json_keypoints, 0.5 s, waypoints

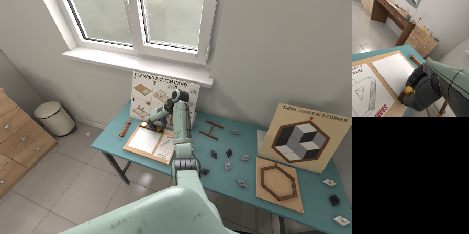R 169 614 799, 1 0 -100, -90 43 0, 24, tips 20 35 149, 31 78 150, 8 78 150, -13 49 79. Base. Head 68 48. Camera 59 73 1500, 25 62 -74, 93 -37 0
{"arm": {"points": [167.8, 613.8, 919.2, 188.3, 604.9, 799.3, 148.8, 623.9, 799.1], "thumb": [19.6, 34.9, 148.8], "index": [30.7, 77.7, 150.2], "middle": [8.1, 78.1, 150.0], "ring": [-13.4, 48.8, 79.5]}, "base": [0.0, 0.0, 0.000], "head": [1.188, 0.838]}

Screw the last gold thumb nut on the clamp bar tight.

{"arm": {"points": [169.1, 614.4, 919.8, 180.9, 611.4, 799.8, 156.1, 616.7, 799.9], "thumb": [21.1, 54.6, 142.7], "index": [29.8, 68.9, 147.1], "middle": [8.1, 69.9, 146.0], "ring": [-13.4, 48.8, 74.8]}, "base": [0.1, 0.0, -0.001]}
